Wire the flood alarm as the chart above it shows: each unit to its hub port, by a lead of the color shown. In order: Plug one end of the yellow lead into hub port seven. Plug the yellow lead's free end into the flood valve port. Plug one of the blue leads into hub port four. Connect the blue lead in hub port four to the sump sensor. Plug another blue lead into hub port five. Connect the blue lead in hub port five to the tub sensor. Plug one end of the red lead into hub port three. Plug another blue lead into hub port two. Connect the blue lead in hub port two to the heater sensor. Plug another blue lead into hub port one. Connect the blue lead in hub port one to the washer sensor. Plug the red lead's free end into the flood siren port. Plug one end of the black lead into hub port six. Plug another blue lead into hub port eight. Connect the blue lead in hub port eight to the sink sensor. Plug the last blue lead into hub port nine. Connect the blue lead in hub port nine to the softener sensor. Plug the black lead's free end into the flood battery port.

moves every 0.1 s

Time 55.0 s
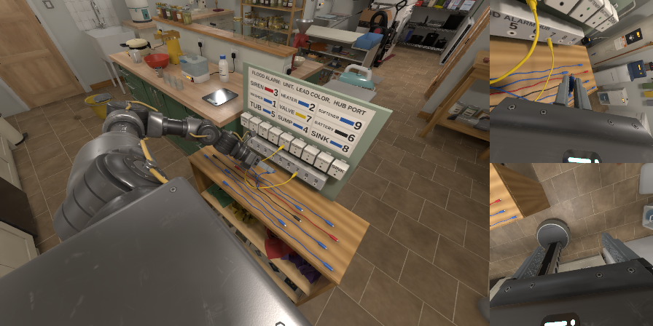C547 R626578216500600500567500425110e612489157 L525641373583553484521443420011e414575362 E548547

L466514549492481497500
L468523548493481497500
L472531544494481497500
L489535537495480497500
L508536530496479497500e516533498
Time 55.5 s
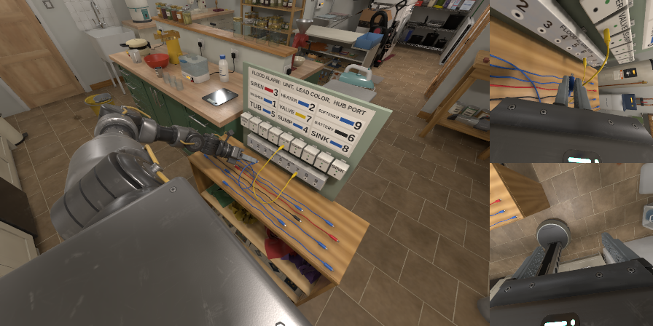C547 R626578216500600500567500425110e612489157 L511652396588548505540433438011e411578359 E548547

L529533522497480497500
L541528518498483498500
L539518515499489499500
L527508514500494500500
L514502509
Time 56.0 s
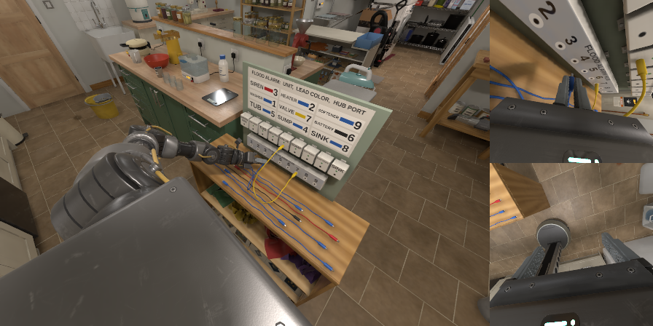C547 R626578216500600500567500425110e612489157 L525663405586545524551429451011e423594359 E548547

hold
hold
hold
hold
hold
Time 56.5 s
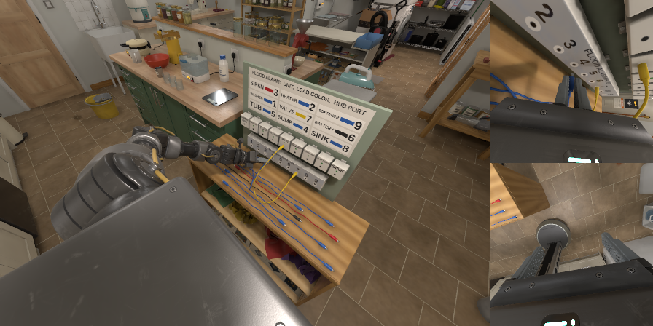C547 R626578216500600500567500425110e612489157 L527663406586545524551429451011e425595359 E548547

hold
hold
hold
L504499504
L507499507
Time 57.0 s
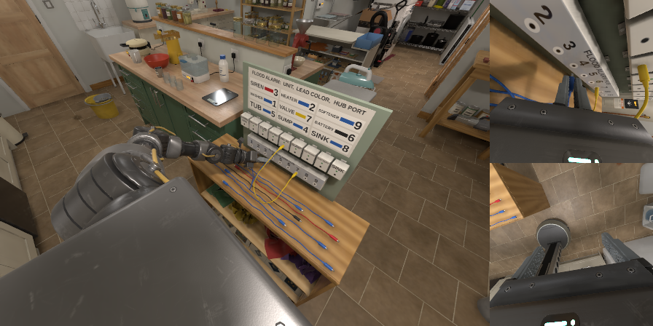C547 R626578216500600500567500425110e612489157 L528663407586545524551429451011e425595359 E548547

L508499508
L507500508
L508500508
L508500508
L508500508
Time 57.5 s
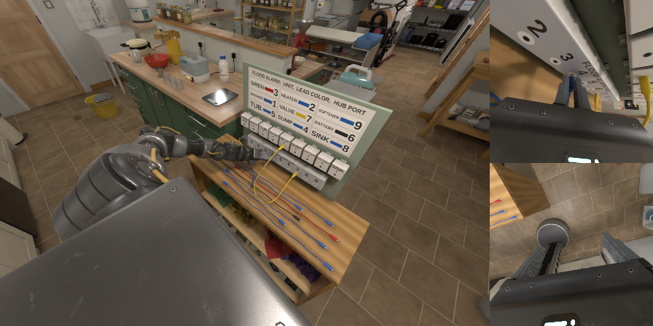C547 R627578216500600500567500425110e612489157 L531663411586546524551429451011e430596361 E548547

L509500509
L509500510
L509500510
L507499508
L505499508
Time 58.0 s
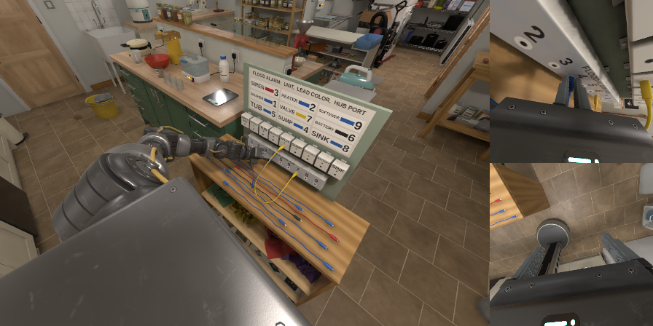C547 R627577216500600500567500425110e613489158 L533663412586546523551429451011e433596362 E548547

L503499505
L502499503
L500499501
L499499499
hold
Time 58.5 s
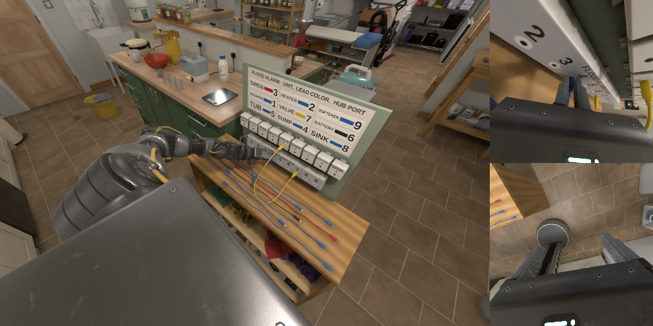C547 R626578216500600500567500425110e612489157 L532663411586546524551430451011e431596361 E548547

R500500500 L499499499
hold
L498500499
hold
L498499499500500500510
L498499499500500500508
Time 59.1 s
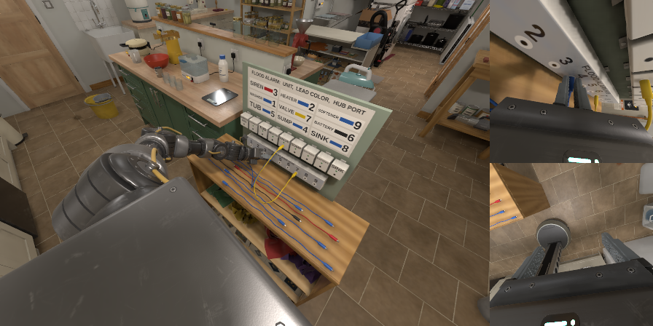C547 R626578216500600500567500425110e612489157 L532663411586545524551429451011e430596360 E548547

hold
hold
L500500499
R500500499
L498498499
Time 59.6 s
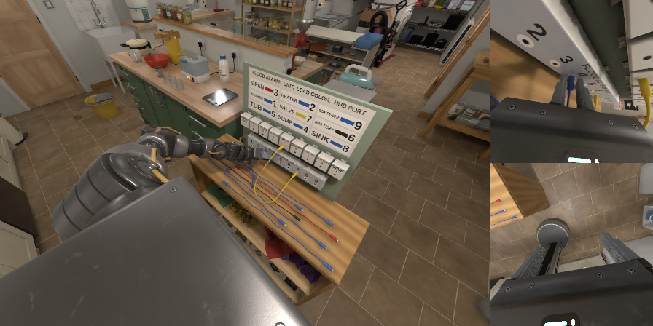C547 R626578216500600500567500425110e612489157 L532663411586545524551429451019e430596361 E548547

L489494497500499501500
L478488494500496503500
L467483491500491507500
L461480489501487510500
L459480489501484511500
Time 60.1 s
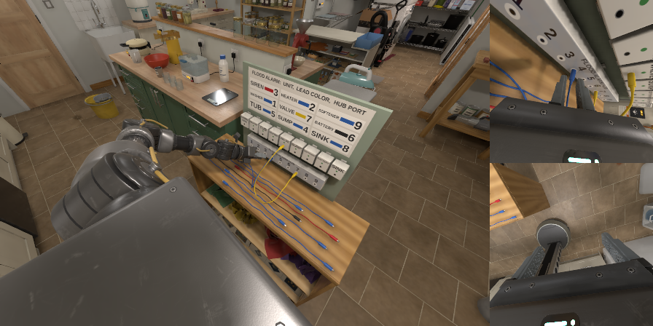C547 R626578216500600500567500425110e612489157 L520657408579552533562434457019e418587360 E548547

L459483489500483512513
L459484490499483512500
L457486494499483512500
L456489499499483512500
L456493507499483512500
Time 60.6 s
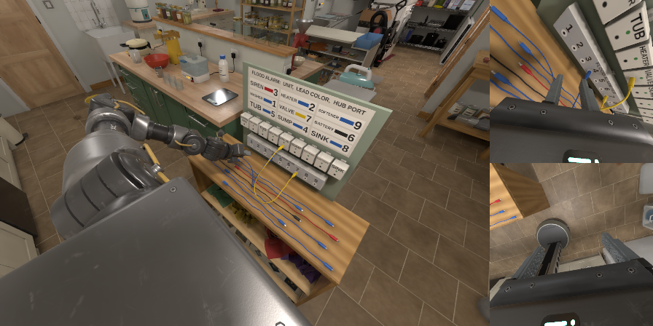C547 R626578216500600500567500425110e612489157 L499650404554566553583449479032e407570359 E548547

L456497517499483512500
L458502526500483512500
L462507534500483513500
L468512541501483513500
L477515547502484514500
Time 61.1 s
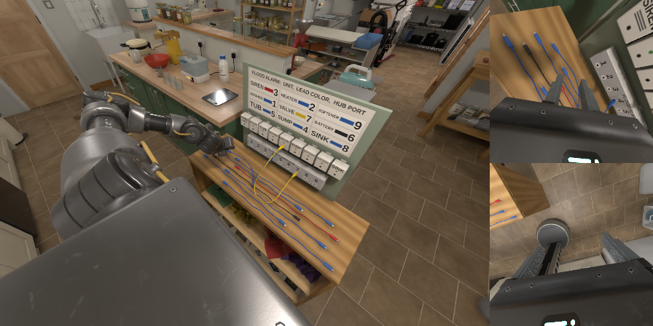C547 R626578216500600500567500425110e612489157 L480651417523573564594467504032e407568360 E548547

L487517552503485515500e537535513
L501516555504486515500e550539516
L508518552505488516500
L509526546506489516500
R501500500 L505529535506492515500
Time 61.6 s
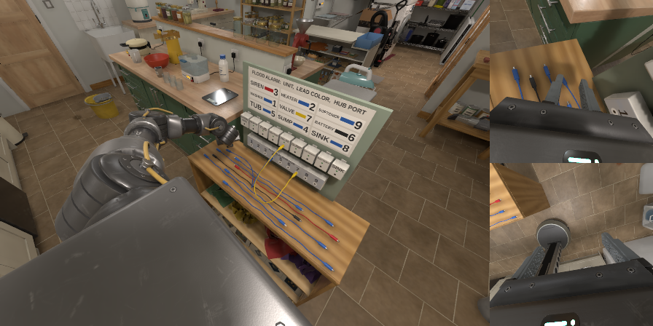C547 R626577216500600500567500425110e612489157 L478660442489570571597491524032e430585365 E548547

L501527522505495511500
L499518511504497507500
L499509504
hold
hold
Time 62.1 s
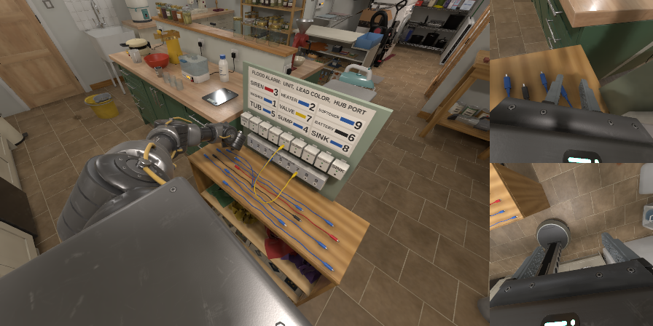C547 R627577216500600500567500425110e612489157 L478667449478564573596500529032e441592366 E548547

hold
L502505497500495500497
L503509495500490500500
L504514492500485500500
L504516492500483500500
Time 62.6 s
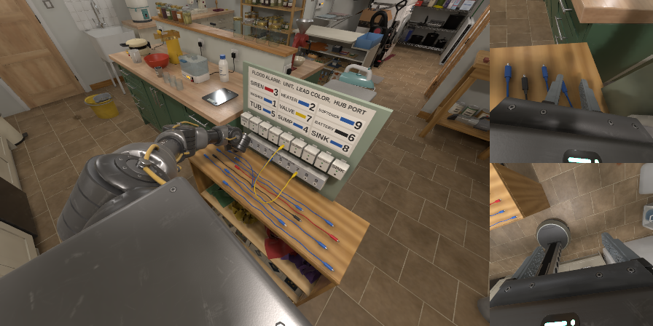C547 R627577216500600500567500425110e612489157 L479671447468564570591500542032e447596365 E548547

L504517491500484500500
L504515492500486501500
L502509495
L501504498500497500500
hold
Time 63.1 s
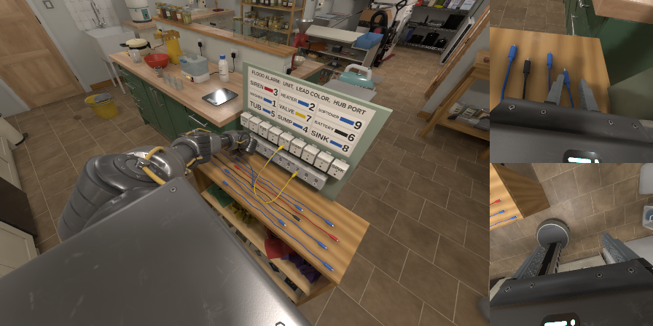C547 R627577216500600500567500425110e612489157 L480676444457564564583500556029e459601363 E548547

L499500499
hold
hold
hold
L495505503500500500496
L490511506
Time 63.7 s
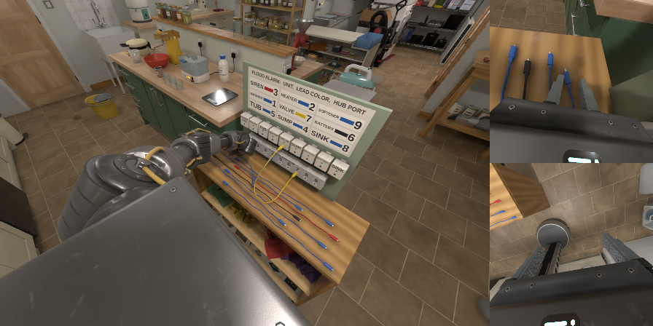C547 R627577216500600500567500425110e612489157 L479678445457564564583500556028e459601363 E548547

L488514507
L491513506
L494509504
L497506502
L499503501
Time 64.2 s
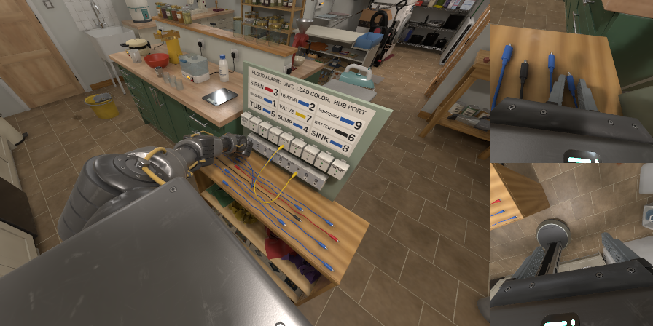C547 R627577216500600500567500425110e612489157 L475683447457564564583500556025e462603362 E548547

L499502500
hold
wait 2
L500500500500500500475
hold
hold
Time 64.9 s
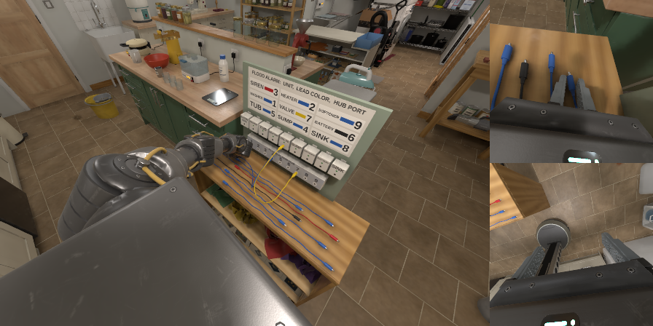C547 R627577216500600500567500425110e612489157 L475683447457564564583500556014e462603362 E548547

hold
hold
hold
L501496499
L501488497500501500500
L500477495502505501500
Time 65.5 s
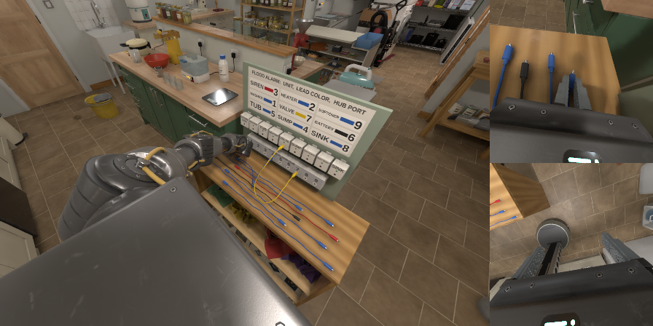C547 R627577216500600500567500425110e612489157 L476681446458564564583500556011e460602362 E548547

L498467492504512502500
L498462490505517502500
L499461488505519501500
L504461486505520501500
L510461484505520500500
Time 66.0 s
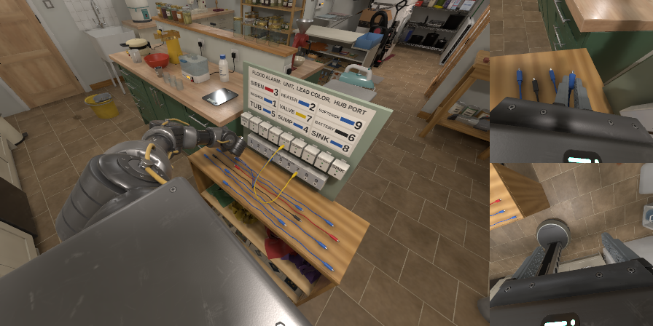C547 R627577216500600500567500425110e612489157 L476664441475558578595498532011e436591365 E548547

L515460482505520499500
L518460481505520498500
L519459480505520498500
L520459480504521498500
L523460478504521497500
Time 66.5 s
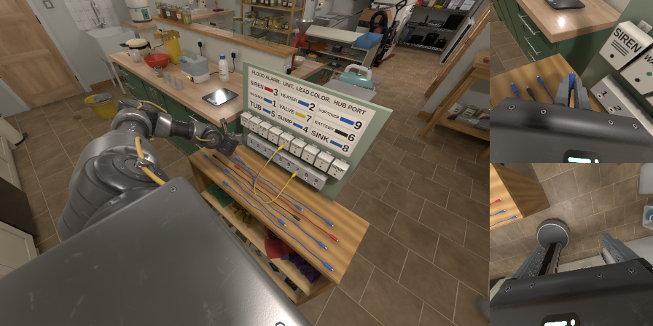C547 R627577216500600500567500425110e612489157 L484644432504551586600495498011e419574365 E548547

L525462476503521496500
L530466470502521496500
L534471464501521496500
L539478458500520495500
L541483455498519495500
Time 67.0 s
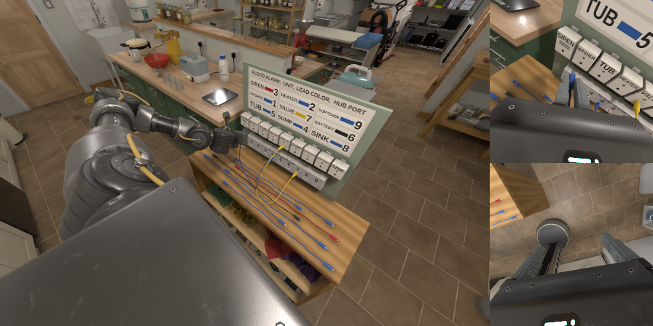C547 R627577216500600500567500425110e612489157 L499629416536548580593489465011e411567362 E548547

L544488455496517495500
L546493457495516496500
L548497459494515497500
L549499460492514497500e523508510
L549503459491513498500e528509512
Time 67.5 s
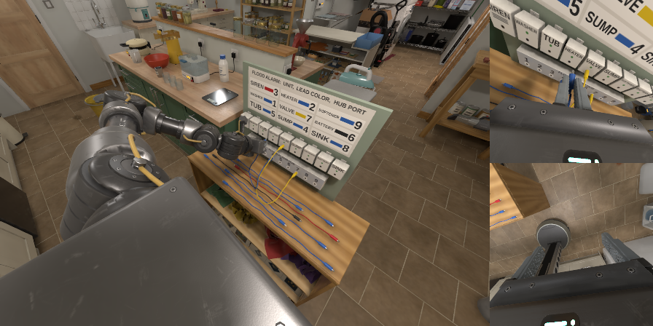C547 R627577216500600500567500425110e612489157 L522626395559551563579479443011e417570365 E548547

L547508459490512498500e533510512
L544517469489511499500e533513511
L540524489488509500500e531513509
L533525506490507501500
L525516514
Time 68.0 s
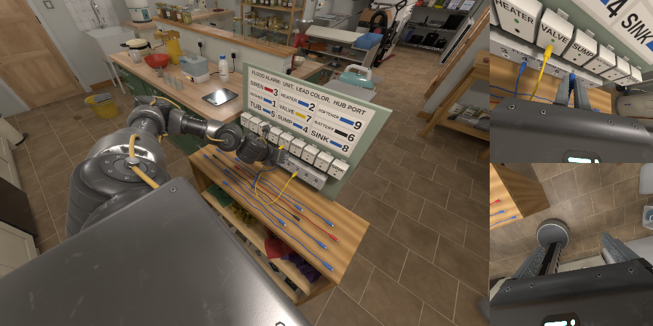C547 R627578216500600500567500425110e612489157 L543634384568560542569467435011e433576370 E548547

L514507512498502500500
L506501506
L501499502500500500500
hold
hold
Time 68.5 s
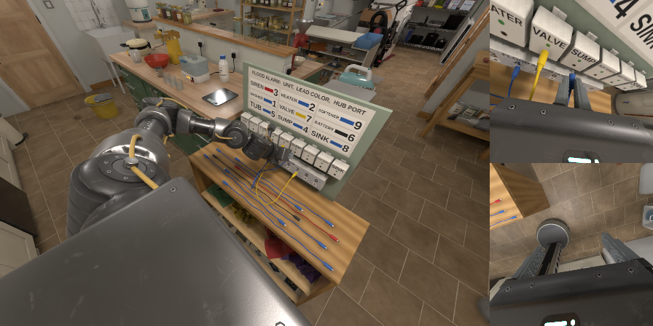C547 R627578216500600500567500425110e612489157 L547636388569561540568466435011e436577371 E548547

L500500500498501502500
L500500500495502504500
L500499500494503506500
L500500500494503506500
L501500501496502504500
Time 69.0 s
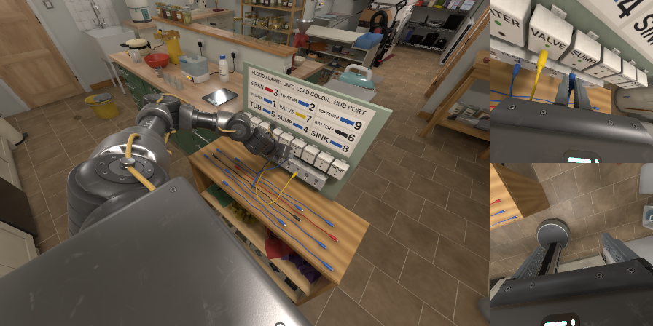C547 R627578216500600500567500425110e612489157 L547636388566567533568466435011e438574372 E548547

L503500503
L505500505
L506500507
L506500507
L505500506
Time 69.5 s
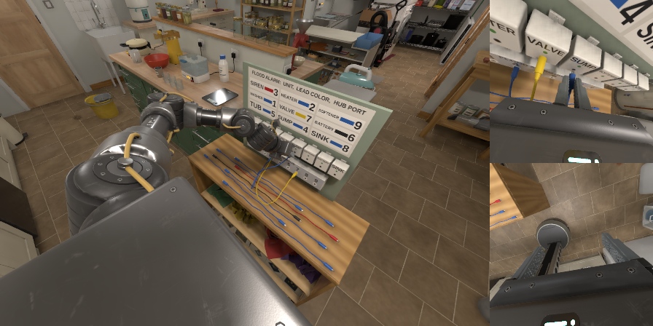C547 R627578216500600500567500425110e612489157 L549636390565569532568466435011e441574372 E548547

L505499504
L504498506
hold
hold
hold
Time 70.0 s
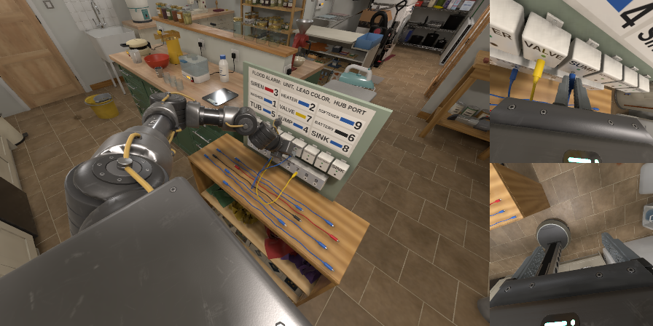C547 R627578216500600500567500425110e612489157 L550636391565570531568466435011e443574373 E548547

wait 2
L504499506
L506499508
L508499510
L509499511
L508498510
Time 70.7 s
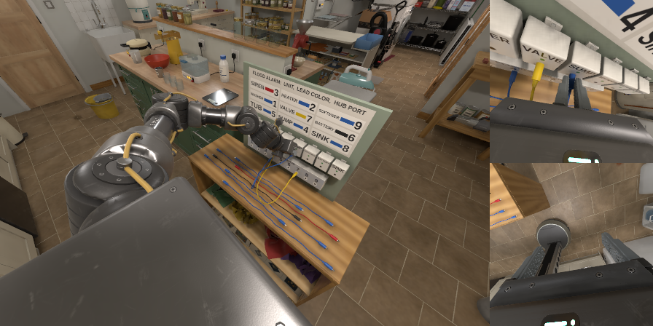C547 R627577216500600500567500425110e613489158 L552636392565570530567466434011e445575374 E548547

hold
L504498506
L501498504
L500498501
L498498500
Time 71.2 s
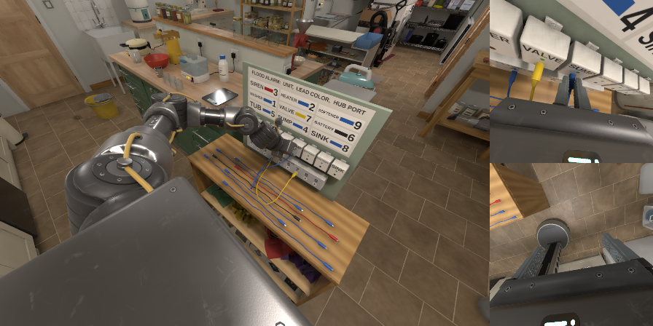C547 R627578216500600500567500425110e612489157 L551636392565570531568466435011e443574373 E548547

hold
L498498500
R499500500
hold
hold
L498498500500499500510
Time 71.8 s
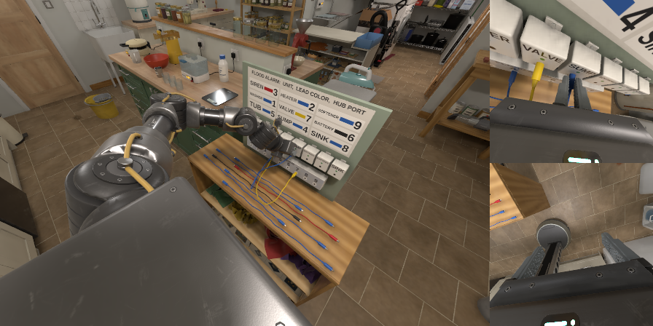C547 R626578216500600500567500425110e612489157 L551636391565569531568466435011e443575372 E548547

L497498500500499500508
hold
R499499499
hold
R499499499 L500499499
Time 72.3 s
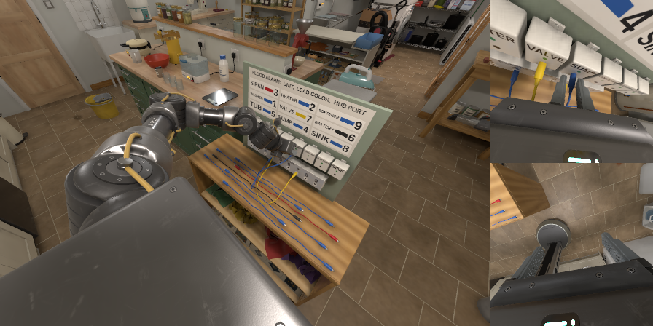C547 R627577216500600500567500425110e612489157 L550636392565569532568466435019e443574373 E548547

L498497498
L493491495
L483481491
L472471486
L463466484
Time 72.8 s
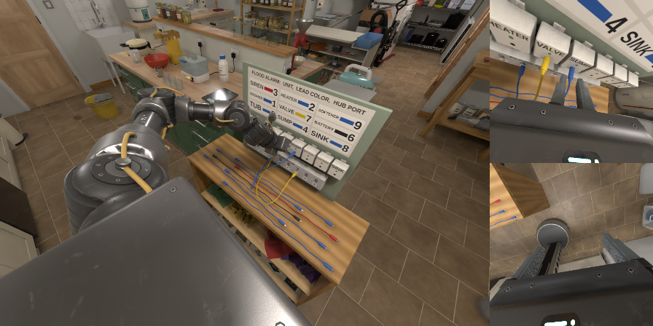C547 R626578216500600500567500425110e612489157 L542627388565569532568466435019e436570372 E548547

L457467485501498500500
L453481492501493500517
L451504504502487501500
L451524515503483501500
L452533522503482502500
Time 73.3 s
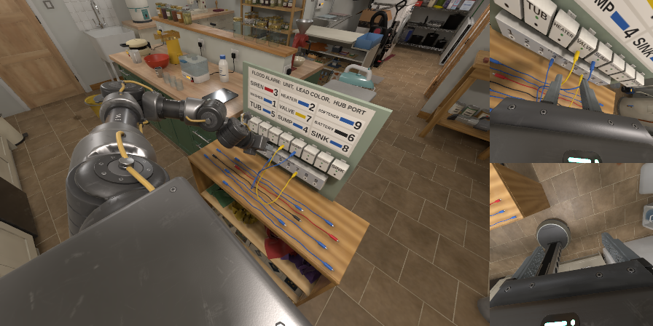C547 R626578216500600500567500425110e612489157 L519626388557568546579468448036e418564367 E548547

L453534528504481502500
R500500500 L455532534504480503500
L459529538505479504500
L463526543505480505500e505504502
L467530542505480507500e513511505
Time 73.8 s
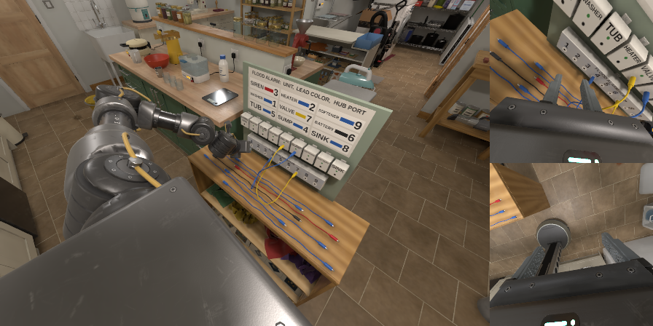C547 R627578216500600500567500425110e612489157 L499641407534567566594477475036e413566364 E548547

L472535538504481507500e519516507
L477546530503481508500
L484549526503481509500
L492552522503482510500
L500552520502482510500
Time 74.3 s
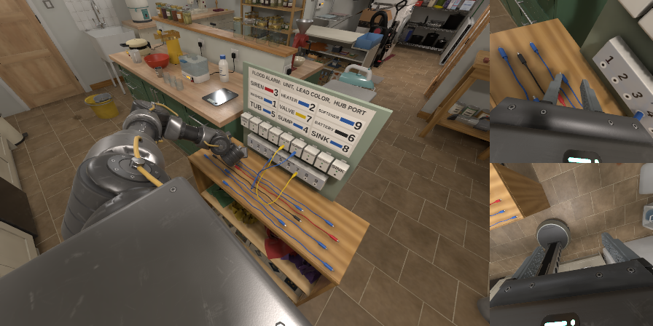C547 R627578216500600500567500425110e612489157 L490664421502565576600492505036e428578367 E548547

L504547516501484509500
L505536511501488507500
L503523506500493505500
hold
hold
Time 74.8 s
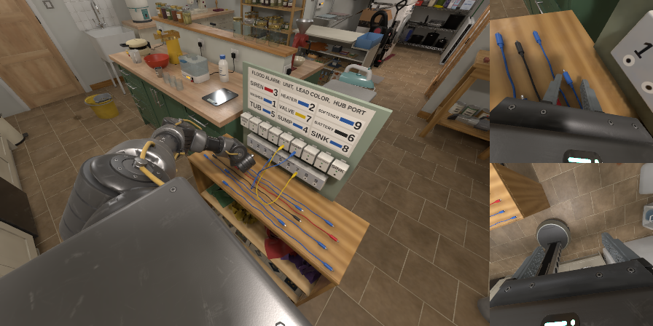C547 R626578216500600500567500425110e612489157 L491677425485564575598500519036e445592366 E548547

hold
hold
L499506505500496500495
L498512510500492500500
L496515510
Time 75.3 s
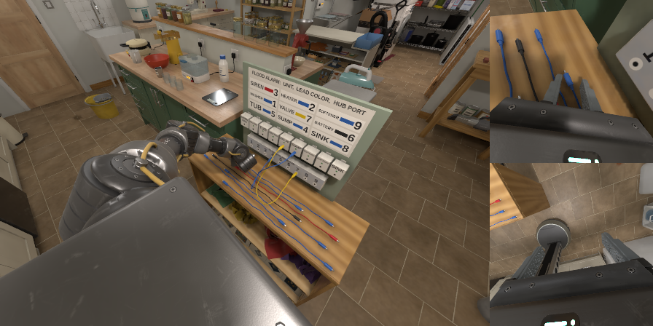C547 R627578216500600500567500425110e612489157 L491680428480564574597500525031e447594366 E548547

L494513508500497500500
L494509505
L496506503
L498503501
L500502500
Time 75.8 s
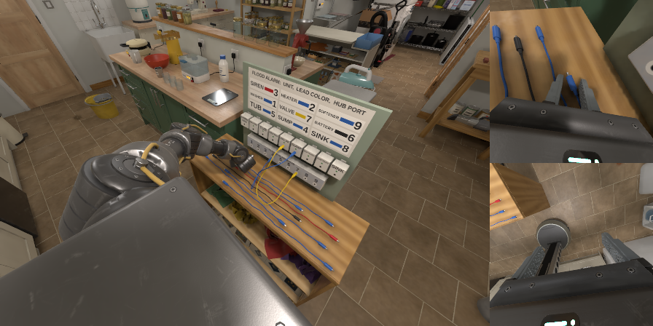C547 R627578216500600500567500425110e612489157 L489683430480564574596500527031e450596365 E548547

hold
hold
L500502500500500500469
hold
hold
hold
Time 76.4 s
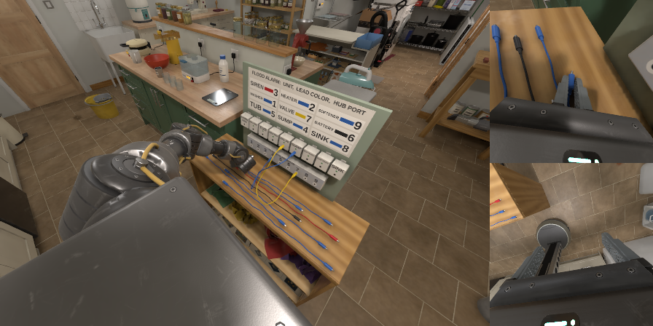C547 R627578216500600500567500425110e612489157 L489683430479564574596500527011e450596365 E548547

hold
hold
L500499500
L500492498499501499500
L500482494499502498500
L499470486497506494500
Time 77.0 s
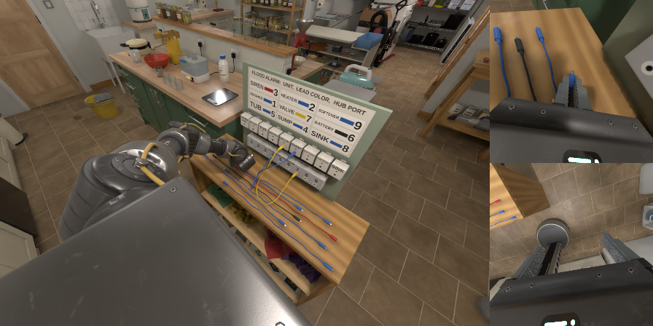C547 R626578216500600500567500425110e612489157 L489680428481565574597499525011e447594366 E548547

L499462479495511491500
L499456475493514488500
L502455474493516487500
L507455475493517487500
L512455475494517488500
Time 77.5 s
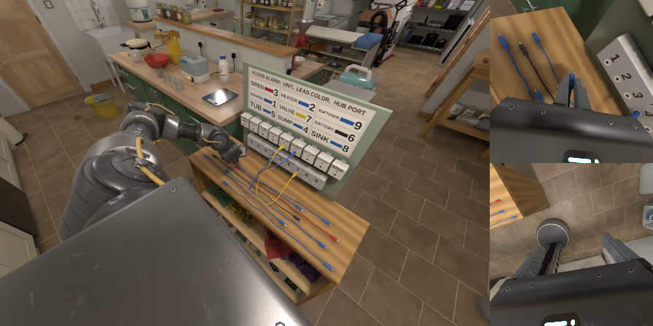C547 R627578216500600500567500425110e612489157 L490660417510573568598483504011e424577366 E548547

L515456473494517488500
L516459469494517488500
L519465463495518488500
L523474458496518487500
L531489460497518487500
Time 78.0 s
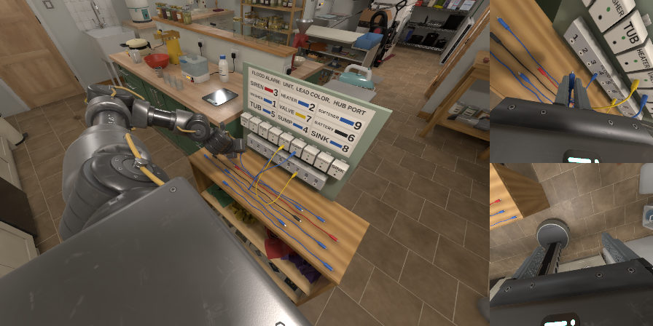C547 R627578216500600500567500425110e612489157 L498642401542573554590463479011e409564362 E548547

L538502467497517486500
L541519477497517486500
L540532486498516485500
L538540498499514484500e524537505
L537541506499513483500
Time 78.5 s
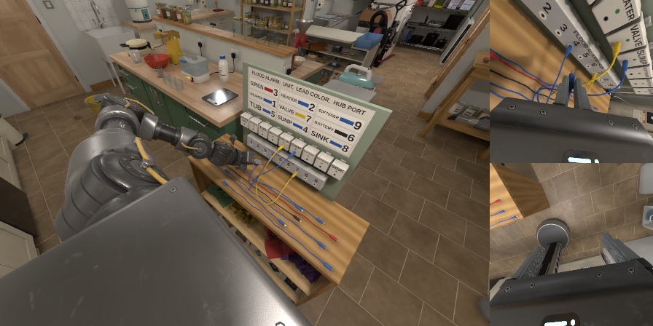C547 R626578216500600500567500425110e612489157 L516651390571561535571442459011e414574362 E548547

L541535512499511484500
L544529514499509486500
L538518515499506490500
L526509515
L513502510
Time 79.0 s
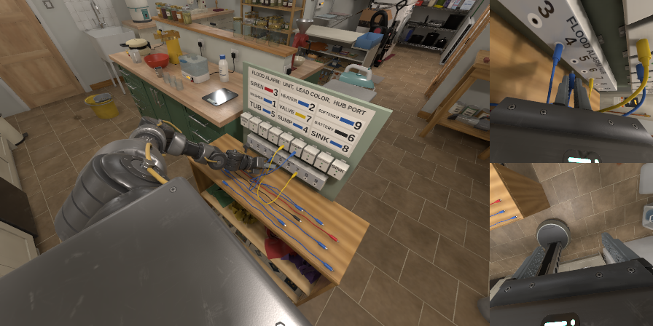C547 R626578216500600500567500425110e612489157 L534663397586546524551429451011e429590363 E548547

hold
hold
L500500500500500499500
hold
hold
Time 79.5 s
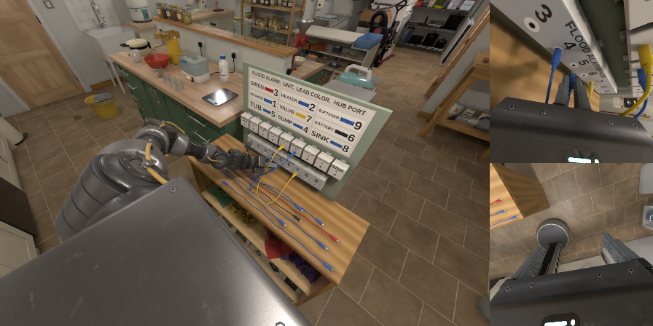C547 R627578216500600500567500425110e612489157 L536663398586545524551429451011e431591363 E548547

hold
L501501501
L502501502
L505501505
L507500507
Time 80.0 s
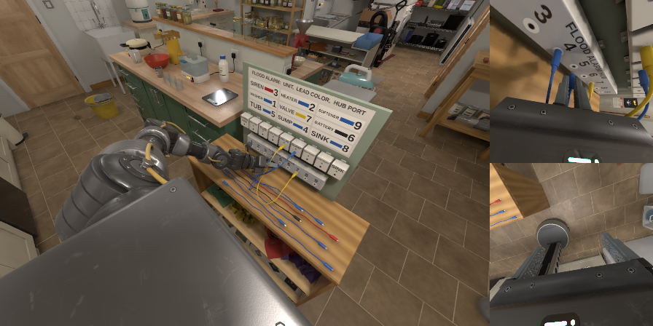C547 R627578216500600500567500425110e612489157 L537664399586545524551429451011e432592364 E548547

L508500508
L508499508
L507500509
L508500510
L509500510501499500500
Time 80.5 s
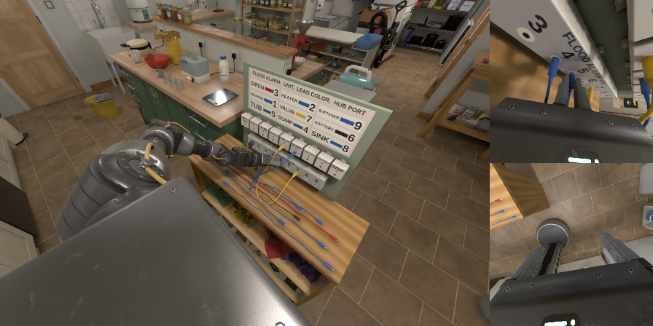C547 R627578216500600500567500425110e613489158 L540664402586546522551429451011e436593365 E548547

L509500511
hold
L505499508
L503499506
L501500504
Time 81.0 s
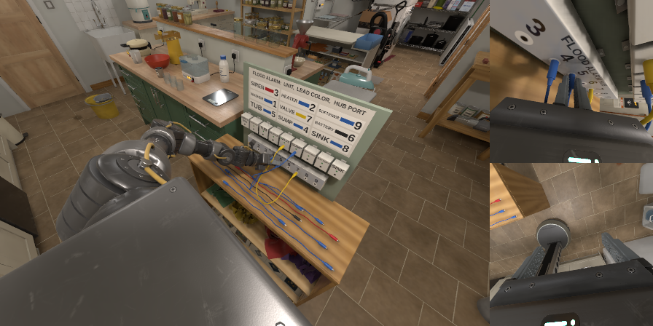C547 R627578216500600500567500425110e613489158 L541664403586546523551429451011e437593365 E548547

L500500501
L499500500
L499500499
L498500500
R500500500
hold
